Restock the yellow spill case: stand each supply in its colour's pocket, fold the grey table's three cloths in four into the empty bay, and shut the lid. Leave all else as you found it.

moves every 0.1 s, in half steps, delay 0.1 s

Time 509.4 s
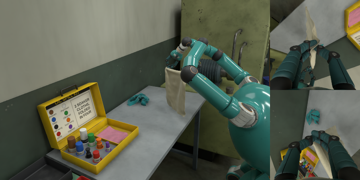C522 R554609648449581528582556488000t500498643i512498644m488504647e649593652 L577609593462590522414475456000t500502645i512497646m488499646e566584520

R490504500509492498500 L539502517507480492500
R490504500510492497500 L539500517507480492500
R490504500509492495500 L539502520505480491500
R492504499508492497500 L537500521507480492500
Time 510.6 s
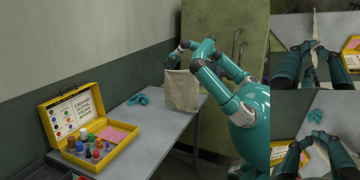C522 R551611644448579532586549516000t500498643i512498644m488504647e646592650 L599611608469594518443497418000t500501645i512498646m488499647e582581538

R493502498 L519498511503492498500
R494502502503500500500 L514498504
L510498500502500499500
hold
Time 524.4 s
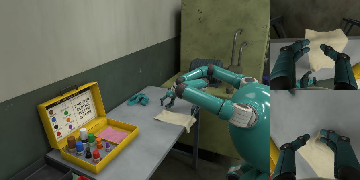C522 R546682632450586511585546525030t500476645i512523646m488523647e642622660 L594684599472596499447484417029t500524645i512477647m488477646e563617543

R509464505497510505500i500502500m500502500 L484464505504516505500m500498500
R508470501498510507500t500497500i500503500m500502500 L477470500502520509500t500503500i500497500m500497500
R506480501496510508500t500498500 L472476497501524512500i500498500
R506486501495510509500t500497500i500503500m500503500 L468480495500528513500t500502500i500497500m500497500
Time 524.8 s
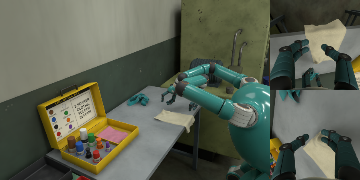C522 R548674633447584513584551518035t500474645i512525646m488525647e645620662 L590676600468594505437482424035t500527645i512475647m488475646e561612540

R506486498496510511500i500502500 L464482493501528514500
R505486496497510510500t500497500i500503500m500503500 L463484491501526514500t500503500i500497500m500497500
R503486498496510508500i500502500 L463484491500526513500m500498500
R503486498496510511500t500497500i500503500m500503500 L461482493500528513500t500503500i500497500m500497500
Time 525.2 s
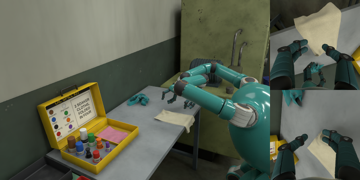C522 R549671633441579515581558509042t500470646i512529647m488528647e647619663 L581672599459590514423475441041t500530645i512471647m488471646e558610533

R506488498496510511500i500502500m500502500 L460482491501528514500m500498500
R508490497496510508500t500497500i500503500m500503500 L460482491500526516500t500503500i500497500m500497500
R506490495496510508500t500498500i500502500 L461484493498526514500i500498500m500498500
R505490493496508511500t500497500i500503500m500503500e507494502 L463484491500528513500t500503500i500497500m500497500e487488457
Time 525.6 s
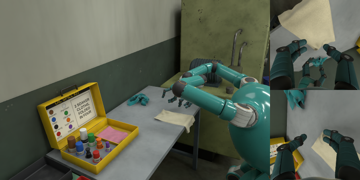C522 R550668632437576517577564502047t500468645i512531647m488531647e649619664 L573668597454586522417467456046t500532645i512469647m488469646e554608525

R507492492496508511500t500498500i500502500 L463488491501528514500m500498500e488492459
R508492491497510510500t500497500i500503500m500503500 L465490494501526517500t500503500i500497500m500497500e486496460
R508496491499510511500 L465494494499524518500e490500467
R507498489500508513500t500497500i500503500m500503500 L466496496498522520500t500503500i500497500m500497500e491496469
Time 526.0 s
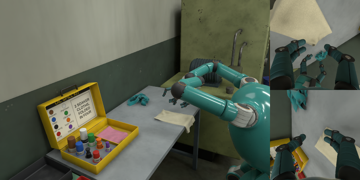C522 R551666630432571519571570495052t500465645i512534646m488534647e651619664 L565665596450580532414457474052t500535645i512466647m488466646e551607516

R509498488501506514500 L466500496499522521500
R510498487500506516500t500497500i500504500m500504500 L468500498497522522500t500503500i500496500m500496500
R510500487498508514500i500503500m500503500 L468502495497522522500i500497500m500497500
R510502484500508513500t500496500i500504500m500504500 L469504496499522521500t500504500i500496500m500496500
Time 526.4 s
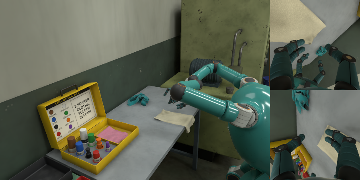C522 R553666628426563523563577491058t500462645i512537646m488537647e651621665 L557665596444572540419443489058t500538645i512463647m488463646e550607510

R509504483501506514500t500497500 L466504496499522521500
R509504483501506514500t500497500i500503500m500503500 L466504496497522522500t500503500i500497500m500497500
R510504484500506513500t500498500 L469504496497522522500
R509502485500506513500t500498500i500502500m500502500 L472502497499522521500t500502500i500498500m500498500
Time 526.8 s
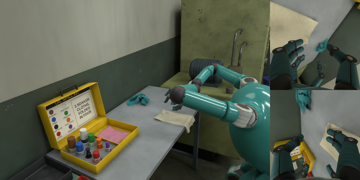C522 R555666624421555527554583488065t500459645i512540646m488540647e650625665 L550666595440563549429430503065t500541645i512460647m488460646e548609504

R506500488499506511500 L478500497500516516500
R504502492 L486502498499510508500
hold
hold
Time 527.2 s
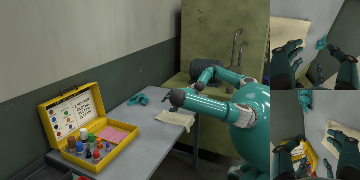C522 R556666622418550529548587486067t500457645i512541646m488541647e648626665 L546666595440558555437423511067t500543645i512459647m488459646e547610499

R500500500
hold
R500500500501500502500 B499500500
B492500500
B479501500
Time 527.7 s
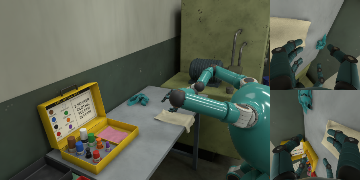C522 R557666622418549529548587486067t500457645i512541646m488541647e649627664 L546666595440558555437423511067t500543645i512459647m488459646e548610499

L503496498501500502500 B464502500
B452502499
B445502499
B443502500
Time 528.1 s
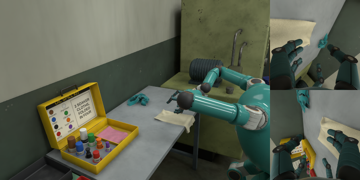C522 R571666612418549529548587486067t500457645i512541646m488541647e666626653 L560666585440557555437423511067t500543645i512459647m488459646e564610488

B444502500
B450502499
B461502499
B474502500
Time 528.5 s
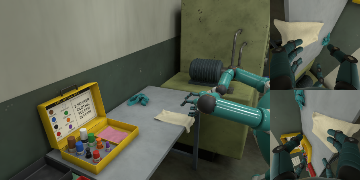C522 R592666599418549530547587486067t500457645i512541646m488541647e684626641 L580665572439557556437423511067t500543645i512458647m488458646e583610476

B488501500
hold
hold
hold
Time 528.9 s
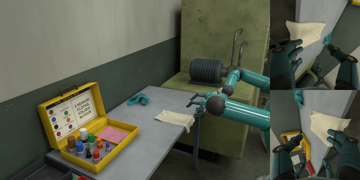C522 R595666596418549530547587486067t500457645i512541646m488541647e687627639 L584666569439557556437423511067t500543645i512458647m488458646e585610474

hold
hold
hold
hold
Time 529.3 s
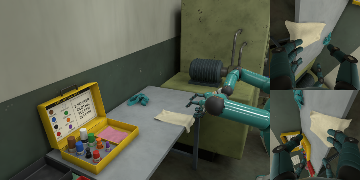C522 R595666596418549530547587486067t500457645i512541646m488541647e687626639 L584666569440557556437423511067t500543645i512458647m488458646e585610474

R502506499500500503500i500501500m500501500 L502506499501500504500i500499500m500499500
R505512496502500506500t500498500i500502500m500502500 L503512498503502510500t500501500i500498500m500498500
R509522495504500512500 L506524498506504518500
R512532493505498519500t500498500i500502500m500502500 L508534497509506524500t500502500i500498500m500498500
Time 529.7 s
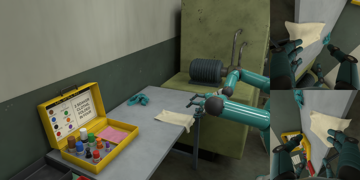C522 R595668596417546530544589487069t500456645i512542646m488542647e687630639 L584667569437553557442419510069t500543645i512457647m488457646e584613476

R514538489505498522500 L510538497511508527500
R515536490506500523500t500498500i500502500m500502500 L511538494511508527500t500502500i500498500m500498500
R515536490506498523500 L511540494511506530500
R514540489506498523500t500498500i500502500m500502500 L509542495511506530500t500502500i500498500m500498500
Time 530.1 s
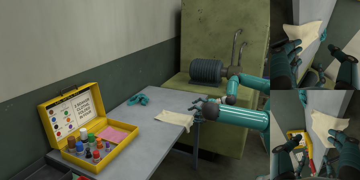C522 R599676594410531531529595491073t500455645i512544646m488544647e687642640 L586675568432535564460409506072t500545645i512456647m488456646e582624480

R513540490506500523500 L508540497511508530500
R511538491505500522500i500502500m500502500 L508540497512508528500t500502500i500498500m500498500
R511538494505498519500t500499500 L508540497509504524500i500499500m500499500e504548528
R509540495506500518500t500499500 L506540498506502521500i500499500m500499500e505540529
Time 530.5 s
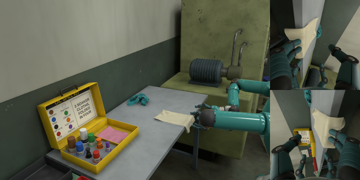C522 R602685592406512531512599496076t500453645i512546646m488546647e687654638 L588685567430512570482402500076t500547645i512454647m488454646e582636486

R506540498505500516500 L503540500506502518500
R503542498506500513500t500499500i500501500m500501500 L502544499505502516500t500501500i500499500m500499500
R503540498507500515500e496538485 L502540499506500518500e508558507
R505542496505500516500t500499500i500501500m500501500 L502540499506500518500t500501500i500499500m500499500e508566497
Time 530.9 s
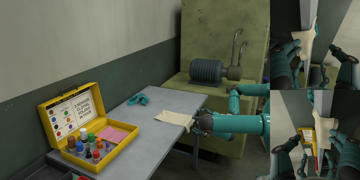C522 R603694591405500531500600500078t500452645i512547646m488547647e687664635 L589694567429499571496400495077t500548645i512453647m488453646e584647489

R503540498504500515500t500499500i500501500m500501500 L502540499505502516500i500499500m500499500e509566488
R503536498504500512500 L502536499504502515500e510560487
R503526498503500510500 L502528499503502510500e510546490
R503516500502500506500 L502518499502500509500e507530492
